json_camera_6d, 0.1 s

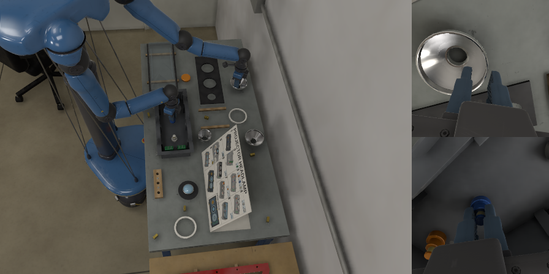R -181 -108 1845, -4 49 87, -38 79 -47, 14. L 181 -307 1948, -6 52 85, -39 78 -50, 23. Base. Camera 1587, 6 -51 -86
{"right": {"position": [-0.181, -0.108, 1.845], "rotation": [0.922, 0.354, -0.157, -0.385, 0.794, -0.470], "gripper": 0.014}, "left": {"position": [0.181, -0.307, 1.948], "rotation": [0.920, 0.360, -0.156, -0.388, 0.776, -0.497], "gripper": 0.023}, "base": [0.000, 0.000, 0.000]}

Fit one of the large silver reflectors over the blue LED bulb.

{"right": {"position": [-0.186, -0.089, 1.861], "rotation": [0.920, 0.361, -0.151, -0.387, 0.781, -0.490], "gripper": 0.000}, "left": {"position": [0.183, -0.304, 1.948], "rotation": [0.920, 0.362, -0.153, -0.388, 0.777, -0.496], "gripper": 0.023}, "base": [0.000, 0.000, 0.000]}
